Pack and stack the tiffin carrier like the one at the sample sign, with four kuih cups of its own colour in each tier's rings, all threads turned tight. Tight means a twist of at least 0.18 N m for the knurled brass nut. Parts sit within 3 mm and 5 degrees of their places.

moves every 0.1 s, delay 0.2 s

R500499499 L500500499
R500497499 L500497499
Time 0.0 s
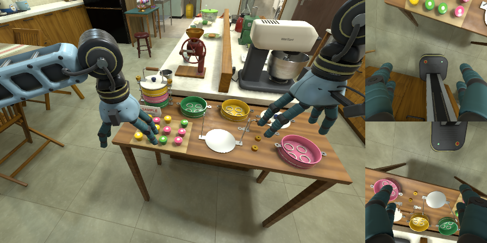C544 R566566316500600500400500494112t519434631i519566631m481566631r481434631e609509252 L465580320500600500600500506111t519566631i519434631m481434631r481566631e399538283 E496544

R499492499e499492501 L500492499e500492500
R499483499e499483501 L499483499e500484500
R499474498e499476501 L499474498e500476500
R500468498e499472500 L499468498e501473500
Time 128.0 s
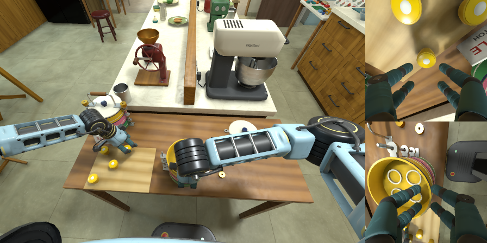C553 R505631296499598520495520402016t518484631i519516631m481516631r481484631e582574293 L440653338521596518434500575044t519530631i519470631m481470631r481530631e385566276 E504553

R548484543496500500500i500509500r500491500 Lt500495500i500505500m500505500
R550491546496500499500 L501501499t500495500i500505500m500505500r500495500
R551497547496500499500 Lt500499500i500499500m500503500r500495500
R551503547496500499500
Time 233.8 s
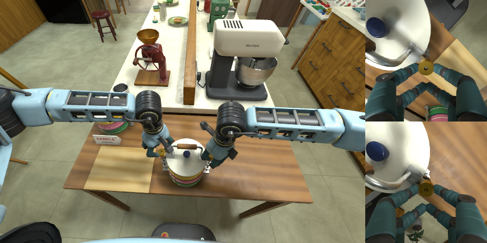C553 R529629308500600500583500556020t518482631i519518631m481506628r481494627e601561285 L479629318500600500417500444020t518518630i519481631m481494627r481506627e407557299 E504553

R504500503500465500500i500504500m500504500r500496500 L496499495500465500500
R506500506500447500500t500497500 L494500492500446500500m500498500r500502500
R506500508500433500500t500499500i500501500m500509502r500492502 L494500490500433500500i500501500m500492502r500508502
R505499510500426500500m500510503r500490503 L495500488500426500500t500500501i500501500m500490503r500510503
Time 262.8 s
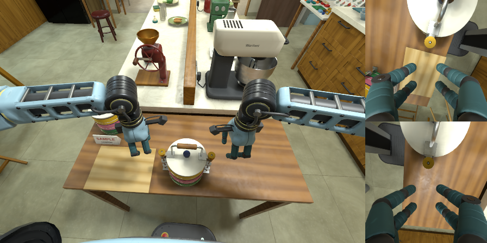C553 R543613311500600501490499600034t519475631i519525631m481525631r481474631e610553278 L465614315500600500518500402033t518525631i519476631m481475631r481525631e395553291 E504553

R544487496 L456487502
R538494496 L462494502
R528499497 L472499501
R516501498
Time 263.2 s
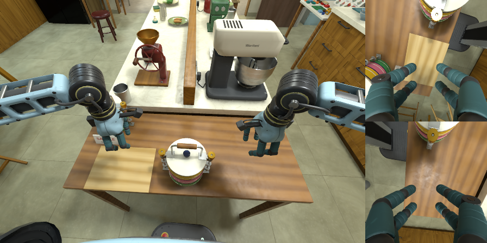C553 R559608310499600501490499600034t519475631i519525631m481525631r481475631e620551265 L450608316501600500518500402033t518525631i519476631m481475631r481525631e384551279 E504553

L493501500
hold
hold
hold
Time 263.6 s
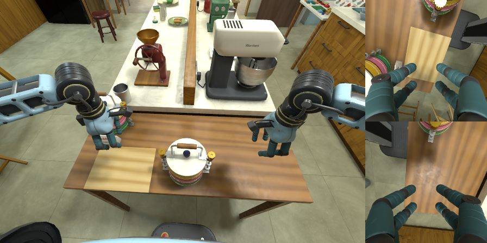C553 R564608310500600500490500600034t519475631i519525631m481525631r481475631e622551260 L444608316500600500518500402033t518525631i519476631m481475631r481525631e381551274 E504553

hold
hold
hold
L500499499
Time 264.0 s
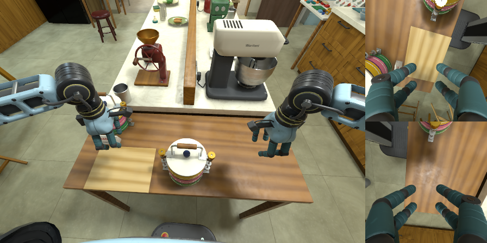C553 R564608310500600500490500600034t519475631i519525631m481525631r481475631e622551260 L444608316500600500519500402033t518525631i519476631m481475631r481525631e381551274 E504553

hold
hold
hold
hold
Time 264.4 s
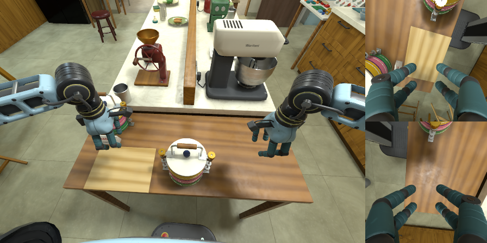C553 R564608310500600500490500600034t519475631i519525631m481525631r481475631e622551260 L444608316500600500518500402033t518525631i519476631m481475631r481525631e381551274 E504553

done
